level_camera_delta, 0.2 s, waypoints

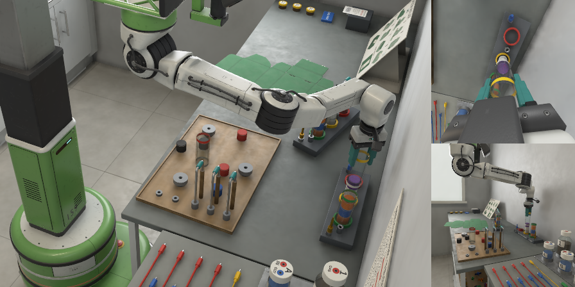R 506 1108 1241, 0 100 0, 99 0 17, 46. Base. Camera 2121, 4 65 76, 100 -6 0

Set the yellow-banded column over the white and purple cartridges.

R500522500500500500495 B500500500
